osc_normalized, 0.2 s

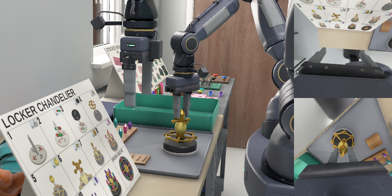R 388 -163 130, 0 0 -100, 54 84 0, 31. L 400 280 281, 0 0 -100, 0 -100 0, 110. Base. Camera 167 1071 461, 26 -94 -22, -96 -27 2

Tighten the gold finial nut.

[0.000, -0.002, 0.004, 0.002, -0.006, 0.021, 1.00, 0.000, 0.000, 0.000, 0.000, 0.000, 0.000, -1.00, 0.000, 0.000, 0.000]
